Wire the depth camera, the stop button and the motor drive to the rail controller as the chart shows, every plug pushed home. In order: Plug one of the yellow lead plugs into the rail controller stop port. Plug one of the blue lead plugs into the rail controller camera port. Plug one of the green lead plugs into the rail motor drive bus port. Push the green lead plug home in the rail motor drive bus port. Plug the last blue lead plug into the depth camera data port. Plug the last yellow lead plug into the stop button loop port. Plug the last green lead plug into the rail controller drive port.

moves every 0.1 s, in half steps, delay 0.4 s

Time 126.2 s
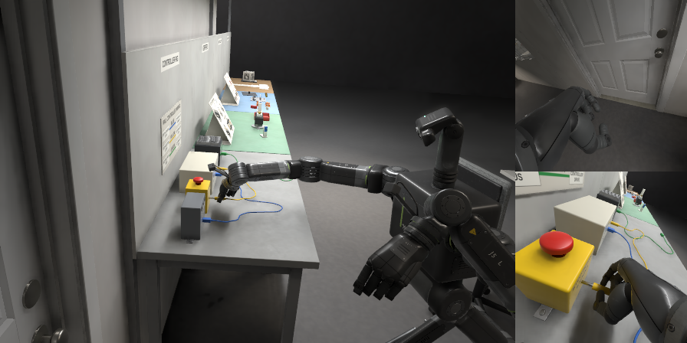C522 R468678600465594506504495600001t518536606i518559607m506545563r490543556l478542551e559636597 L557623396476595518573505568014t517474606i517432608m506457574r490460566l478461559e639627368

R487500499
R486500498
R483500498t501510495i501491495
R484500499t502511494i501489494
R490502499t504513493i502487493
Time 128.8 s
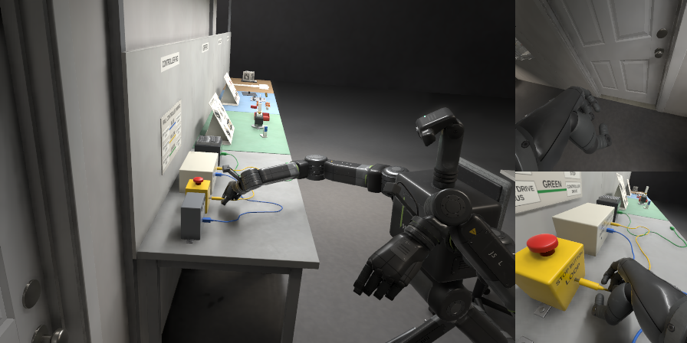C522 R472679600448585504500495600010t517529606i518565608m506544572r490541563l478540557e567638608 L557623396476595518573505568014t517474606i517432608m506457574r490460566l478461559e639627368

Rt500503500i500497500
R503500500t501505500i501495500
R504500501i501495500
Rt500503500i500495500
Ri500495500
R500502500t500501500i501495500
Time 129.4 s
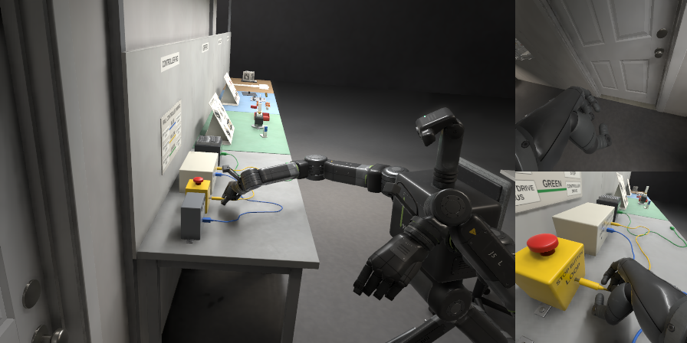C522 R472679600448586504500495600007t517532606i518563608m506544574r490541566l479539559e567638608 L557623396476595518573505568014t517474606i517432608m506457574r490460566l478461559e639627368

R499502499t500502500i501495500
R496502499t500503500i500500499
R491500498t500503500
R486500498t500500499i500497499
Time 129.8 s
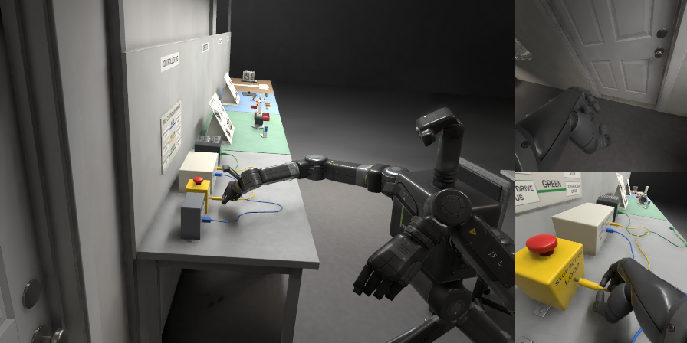C522 R472679600448585504500495600001t517535606i518557608m506544574r490541566l479539559e567638609 L557623396476595518573505568014t517474606i517432608m506457574r490460566l478461559e639627368

R481500497t501504497i502491497m500500498r500500498l500500498
R477500495t501508495i502488494m500500497r500500497
R473500494t502511494i502487493m500500497l501500497
R473500494m500500497r500500497
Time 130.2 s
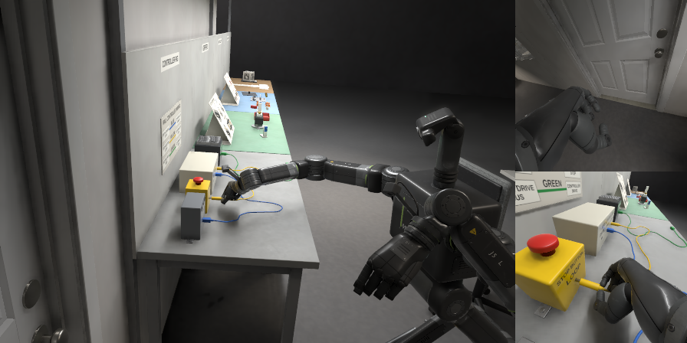C522 R471679600448586504500495600000t517537606i518557608m506544574r490541566l479539559e566638607 L557623396476595518573505568014t517474606i517432608m506457574r490460566l478461559e639627368

R477502493m500500497r500500497l501500498
Rm500500497r500500497l500500498
Rm500500497r500500497l500500498
R501498493
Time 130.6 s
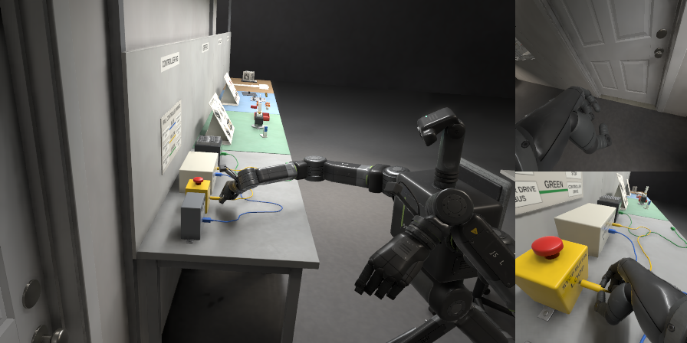C522 R468679600448586504501495600000t517535606i520556608m506544570r490540563l479540556e564638605 L557623396476595518573506568014t517474606i517432608m506457574r490460566l478461559e639627368

R510498495m500500497r500501497l500501498
R514500497
R515500495
R513498495m500501498r499501498l500501498
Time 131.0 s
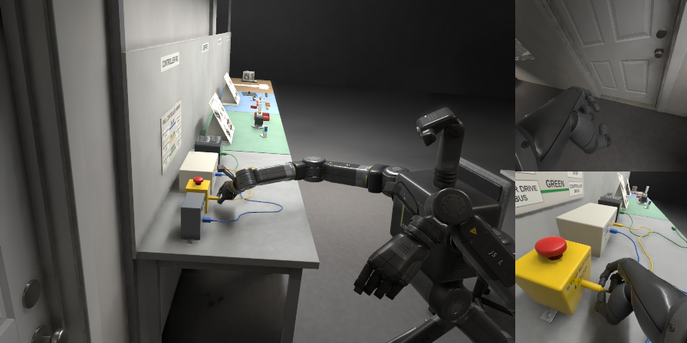C522 R467679600448585504501495600000t515536606i521556608m506544567r490540560l479540554e564638604 L557623397476595518573505568014t517474606i517432608m506457574r490460566l478461559e639627368

R507496495
R496496496t501510495i500488493
R490496493r500501499
R487496493
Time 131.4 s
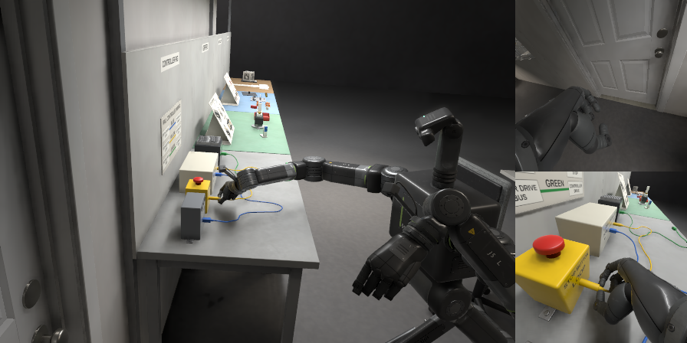C522 R469680600448586504500495600000t518538605i521554608m507544564r490541557l479541552e565639606 L557623396476595518573505568014t517474606i517432608m506457574r490460566l478461559e639627368

R488496495
R496496496
R504496498
R506496497
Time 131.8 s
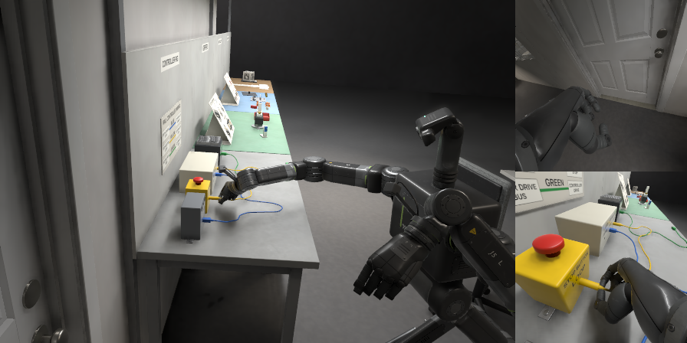C522 R468680600449586504500495600000t517538605i519553608m506545563r490542556l478541551e565639605 L557623396476595518573505568014t517474606i517432608m506457574r490460566l478461559e639626368

R504496498
R503496497
hold
hold
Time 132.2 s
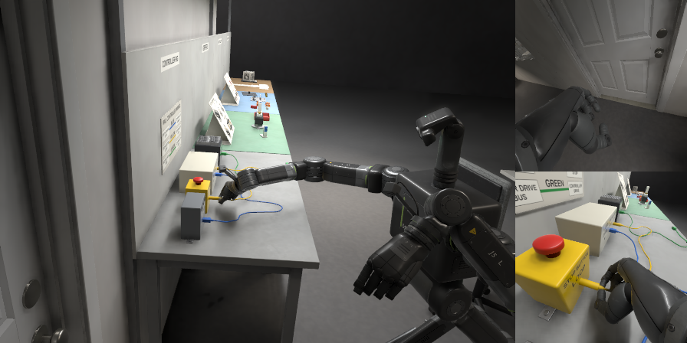C522 R468680600448585504500495600000t517538605i519553608m506545563r490543556l478541551e565639606 L557623396476595518573505568014t517474606i517432608m506457574r490460566l478461559e639627368

hold
Rt502509495i502490493m500500501r500500501l500500501
Rt501501498i500500497m500499505r500500503l500500503
Rt500492501i498511499r500498508l501498507
Rt500490500i498514500m500499509r500499506l500499505
Rt500488501i499513500r500499503
Rt500493501i499506500m500500505r500500502l500500502
Rt500497501i500501500r500500502
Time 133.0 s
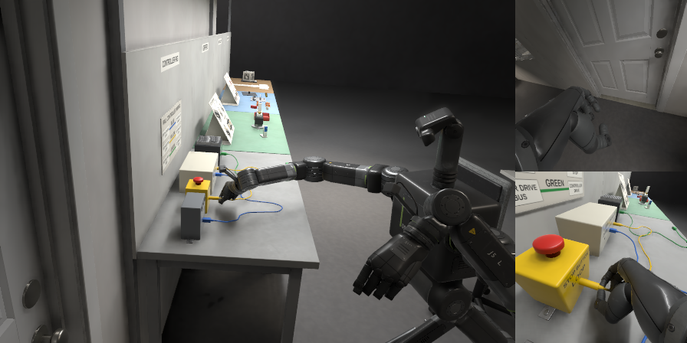C522 R468680600448586504500495600000t517538605i519555608m507544566r490542558l478541553e565639606 L557623396476595518573505568014t517474606i517432608m506457574r490460566l478461559e639626368

Rr500500502
R504498501r500500502
R507490501l501499501
R517476502r500499501
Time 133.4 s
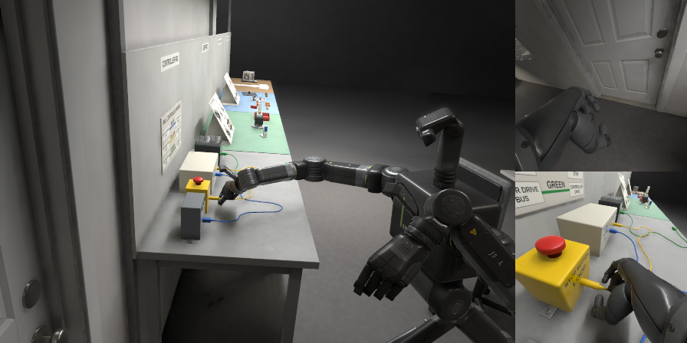C522 R469679599448585504500495600015t517526606i517569607m507543574r490541564l478540558e565639606 L557623396476595518573505568014t517474606i517432608m506457574r490460566l478461559e639626368

R531462501e518480525
R548450498500498500500e529474537
R562444494501492499500e535470545
R570440488503484497500e545474552
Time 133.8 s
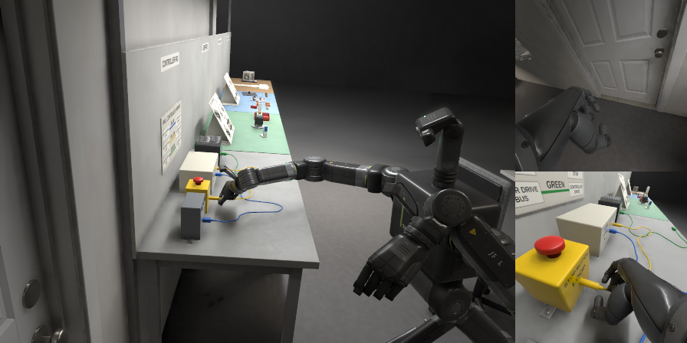C522 R469678600448585504500495600015t517526607i517568608m507543574r490541566l479539559e566638607 L557623396476595518573505568014t517474606i517432608m506457574r490460566l478461559e639627368

R570442483503474494500
R564442477501466493500
R560444473501460490500
R555444469501458490500
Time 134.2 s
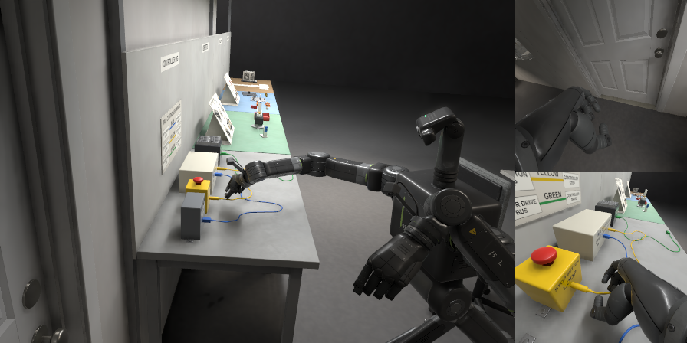C522 R479668599448585503496495600015t517526607i517568608m507543574r490540566l479539559e572633615 L557623396476595518573505568014t517474606i517432608m506457574r490460566l478461559e639627368

R554444468502456491500
R554444468502458491500
R555444469502458491500
R555444469505458491500
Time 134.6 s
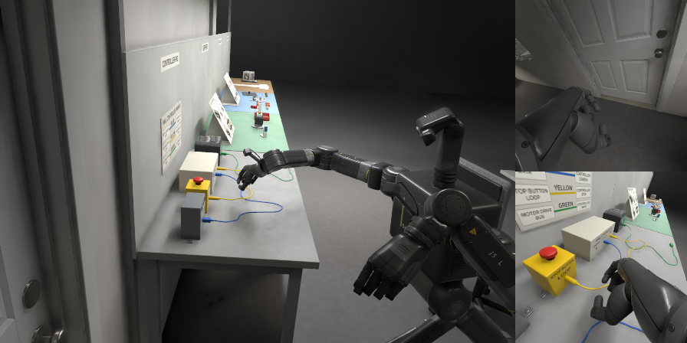C522 R491657594453588493474494596015t517526607i517568608m507543574r490540566l479539559e581629623 L557623396476595518573505568014t517474606i517432608m506457574r490460566l478461559e639626368

R552446469505456491500
R552446469507456493500
R554446468505456494500
R554446468505458494500
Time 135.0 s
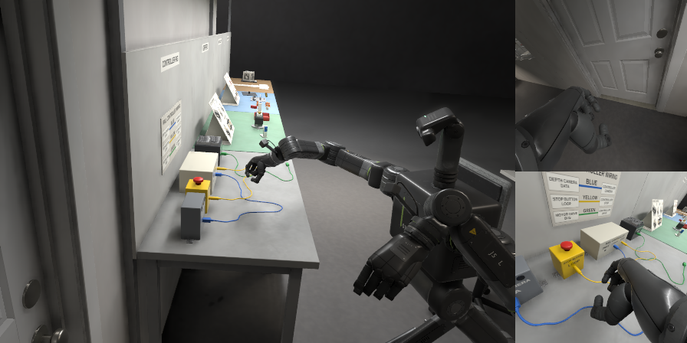C522 R501646587461591482448494585015t517526607i517568608m507543574r490540566l479539559e588627628 L557623396476595518573505568014t517474606i517432608m506457574r490460566l478461559e639626368

R552446467505458494500
R551446468505460494500
R545454471505464494500
R537462477505470494500e503486503
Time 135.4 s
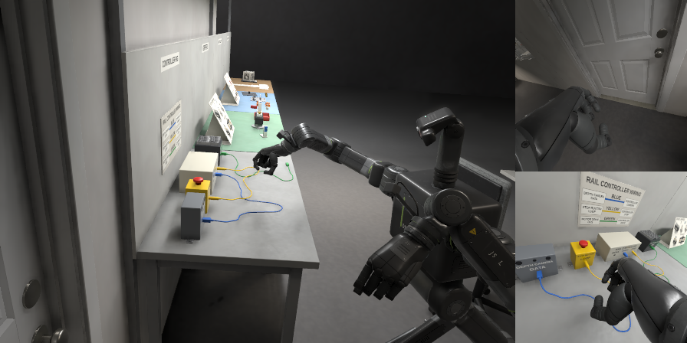C522 R512636581471593477425494566015t517526607i517568608m507543574r490540566l479539559e593624631 L557623396476595518573505568014t517474606i517432608m506457574r490460566l478461559e639626368

R526474483504478496500e501488501
R514486491501486499500e501492501
R506496497e499498499
Re499500499
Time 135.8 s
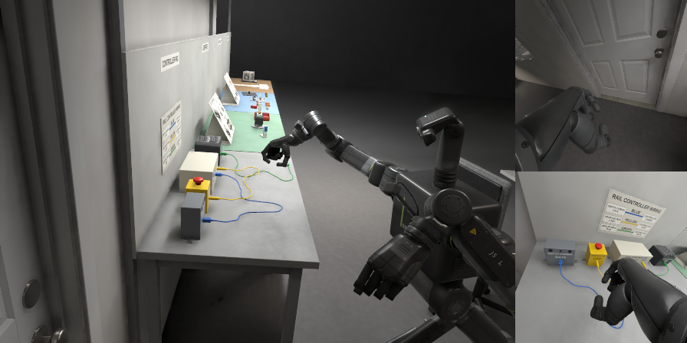C522 R522626575481595475411494545015t517526607i517568608m507543574r490540566l479539559e594622631 L557623396476595518573505568014t517474606i517432608m506457574r490460566l478461559e639626368

hold
hold
hold
hold
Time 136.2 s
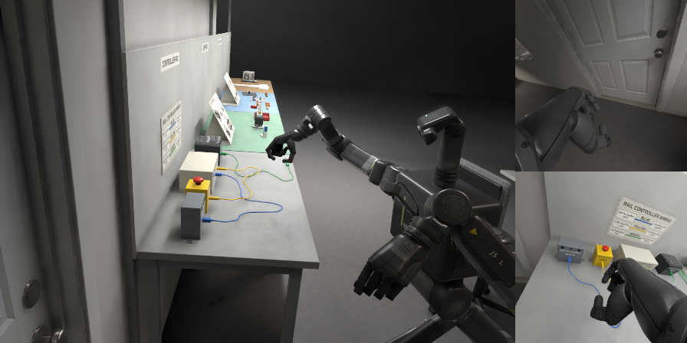C522 R524623574484595474407495537015t517526607i517568608m507543574r490540566l479539559e594621631 L557623396476595518573505568014t517474606i517432608m506457574r490460566l478461559e639626368

hold
R501504499
hold
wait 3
B500497499
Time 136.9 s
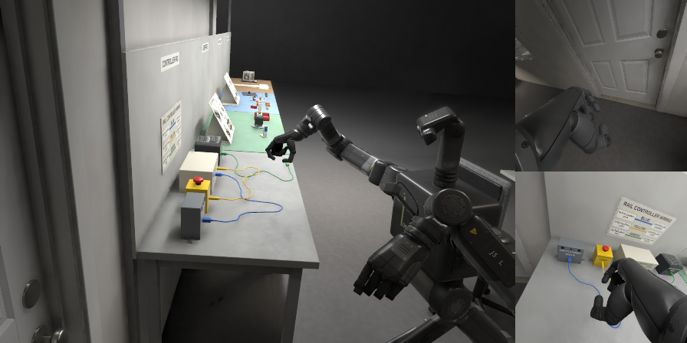C522 R524623574484595474407495537015t517526607i517568608m507543574r490540566l479539559e594621631 L557623396476595518573505568014t517474606i517432608m506457574r490460566l478461559e639626368

B501492498
R500502503 B501486496
B501481494
B501475492
B502470490
B502464488
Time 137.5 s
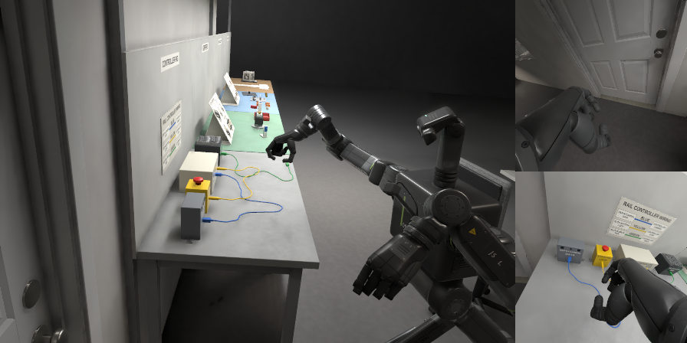C522 R524623575484595474408495538015t517526607i517568608m507543574r490540566l479539559e594621634 L556623398476595518573505568014t517474606i517432608m506457574r490460566l478461559e638626371

B503459487
B503454485
B503449484
B503446483
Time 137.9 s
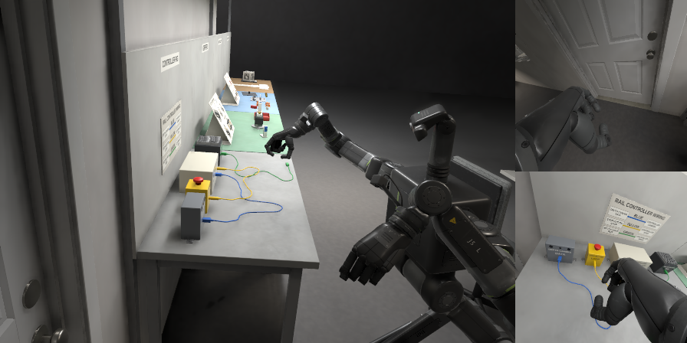C522 R523623589483595475409495540015t517526607i517568608m507543574r490540566l479539559e595621647 L551623411477595519575505566014t517474606i517432608m506457574r490460566l478461559e631626383

B503441482
B503438480
B503434479
B503433478
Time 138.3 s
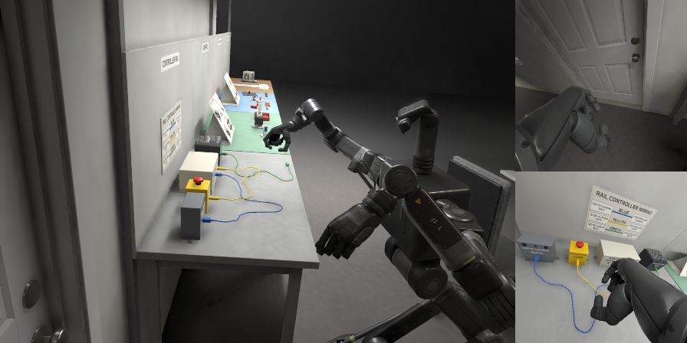C522 R522623614482595475410495544015t517526607i517568608m507543574r490540566l479539559e597621670 L542623434477595520578505563014t517474606i517432608m506457574r490460566l478461559e621626404

B504430477
B504429477
B504428477
B503427477
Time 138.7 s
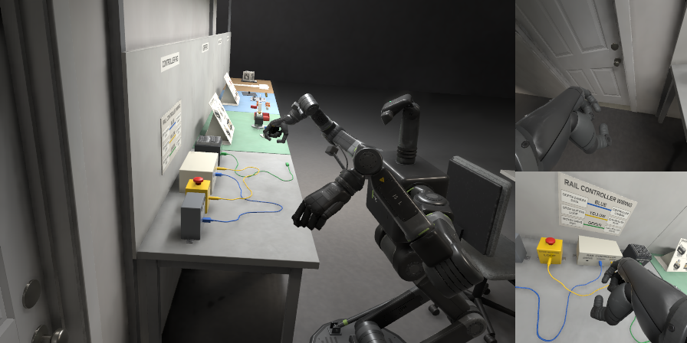C522 R523623646481595476413495549015t517526607i517568608m507543574r490540566l479539559e600621698 L533623466479595521581505558014t517474606i517432608m506457574r490460566l478461559e609626432

B504425476
B504426477
B504427477
B503427477
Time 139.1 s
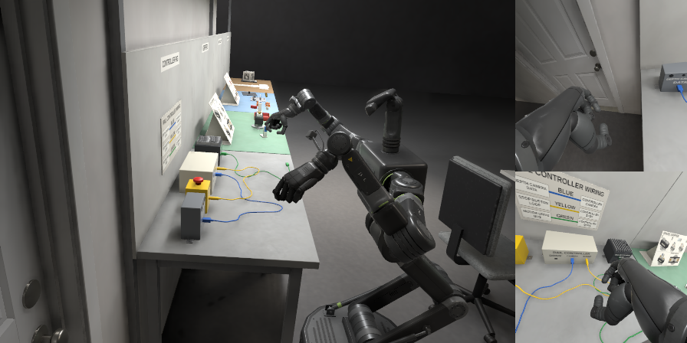C522 R526623683480595478417495555015t517526607i517568608m507543574r490540566l479539559e607621731 L523623503480595522585505553014t517474606i517432608m506457574r490460566l478461559e597626464

B503428477
B503432478
B504434479
B504436479
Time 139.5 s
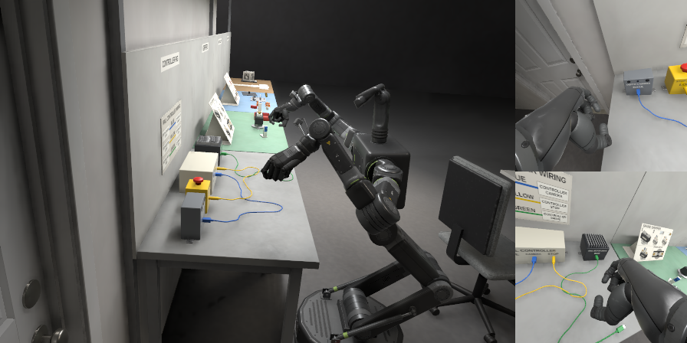C522 R531623721478595479420495560015t517526607i517568608m507543574r490540566l479539559e615621763 L517623542482595524588505547014t517474606i517432608m506457574r490460566l478461559e588626497

B503440481
B503443482
B503447483
B503451484
